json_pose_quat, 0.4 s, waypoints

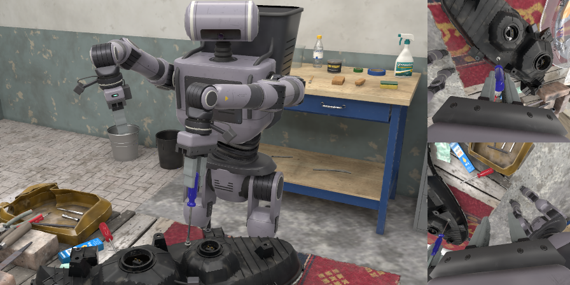R 548 -84 1195, -9 10 -99, -71 -70 -1, 40. L 658 210 1134, 22 -2 -98, 93 -28 21, 19. Camera 1561 735 1655, -82 -43 -37, -45 89 -2
{"right": {"position": [0.548, -0.084, 1.195], "rotation": [0.029, -0.920, 0.385, 0.063], "gripper": 0.040}, "left": {"position": [0.658, 0.210, 1.134], "rotation": [0.073, 0.797, 0.594, 0.081], "gripper": 0.019}}

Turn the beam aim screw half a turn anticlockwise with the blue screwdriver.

{"right": {"position": [0.549, -0.084, 1.195]}, "left": {"rotation": [0.073, 0.797, 0.594, 0.080], "gripper": 0.000}}
